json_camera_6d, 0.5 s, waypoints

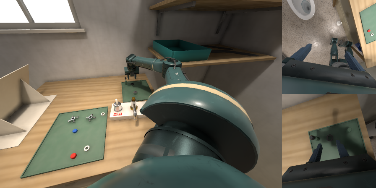R -79 -143 823, -7 43 90, 99 -10 13, 46. L -380 235 -63, 0 79 61, 49 -53 69, 110. Base. Head -61 38. Camera 1310, 0 -79 -61
{"right": {"position": [-0.079, -0.143, 0.823], "rotation": [-0.149, -0.899, 0.412, 0.986, -0.104, 0.130], "gripper": 0.046}, "left": {"position": [-0.380, 0.235, -0.063], "rotation": [-0.870, -0.303, 0.389, 0.493, -0.534, 0.687], "gripper": 0.110}, "base": [0.000, 0.000, 0.000], "head": [-1.056, 0.661]}

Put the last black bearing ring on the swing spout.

{"right": {"position": [-0.084, -0.149, 0.860], "rotation": [-0.179, -0.902, 0.392, 0.980, -0.127, 0.156], "gripper": 0.046}, "left": {"position": [-0.380, 0.235, -0.063], "rotation": [-0.870, -0.302, 0.389, 0.493, -0.534, 0.687], "gripper": 0.110}, "base": [0.000, 0.000, 0.000], "head": [-1.045, 0.658]}
